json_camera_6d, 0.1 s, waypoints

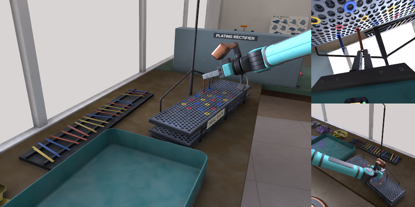R 215 -116 1043, -79 21 57, -53 22 -82, 7. Base. Camera 438, 2 -92 -39
{"arm": {"position": [0.215, -0.116, 1.043], "rotation": [0.298, 0.952, 0.063, -0.533, 0.221, -0.817], "gripper": 0.007}, "base": [0.000, 0.000, 0.000]}

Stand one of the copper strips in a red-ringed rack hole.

{"arm": {"position": [0.218, -0.142, 1.023], "rotation": [0.284, 0.948, 0.144, -0.525, 0.280, -0.804], "gripper": 0.007}, "base": [0.000, 0.000, 0.000]}
